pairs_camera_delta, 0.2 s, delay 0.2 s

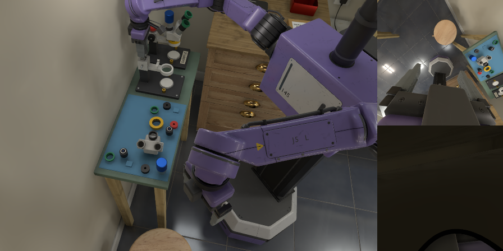R -187 -307 1179, -6 55 83, 18 -81 55, 36. L 31 159 627, -6 55 83, -53 -72 44, 94. Camera 1012, 6 -55 -83

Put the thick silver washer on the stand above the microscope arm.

R: position x=+0 y=+1 z=+3 rotation rx=+0.0 ry=+0.2 rz=+0.3 grip=-36 | L: position x=+0 y=+0 z=+0
